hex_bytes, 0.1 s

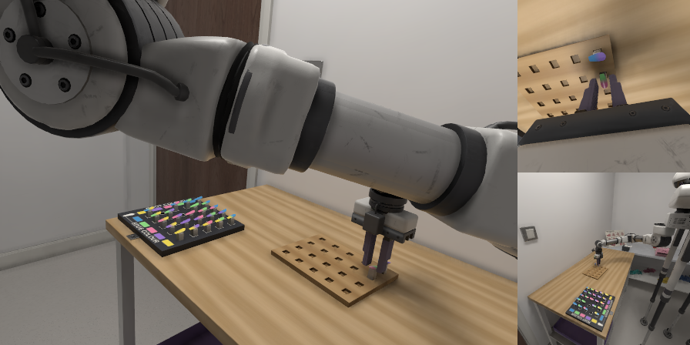R 266 335 591, 0 100 0, 63 -1 -78, 22. Base. Camera 382, 2 27 96, 100 -9 0

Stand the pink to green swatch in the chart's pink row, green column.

7FB800838800800800CD9800800800
